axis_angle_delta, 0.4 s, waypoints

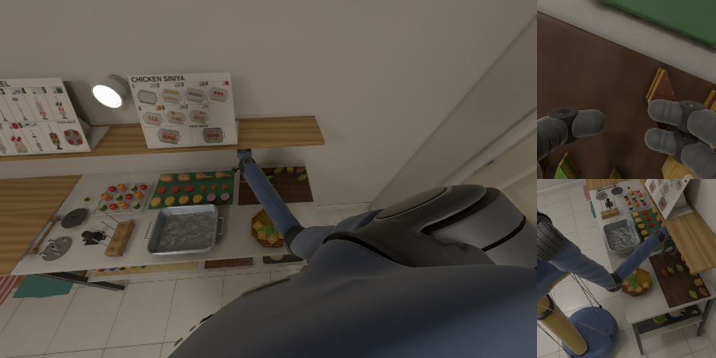R 792 -262 45, -1 0 -100, 99 -13 -1, 38, tips 0 -31 159, 15 29 160, -15 29 160. Base. Head -29 52. Camera 123 -41 949, 54 -30 -79, -48 -88 0

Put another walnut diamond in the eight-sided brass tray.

position: 4.2 0.9 0.0; rotation: -0.02 -0.08 1.00 4.5; gripper: 3.8; thumb: 0.0 -0.1 0.0; index: 0.0 0.0 0.0; middle: 0.0 0.0 0.0
base: 0.0 0.0 -0.1
head: 0.1 0.0
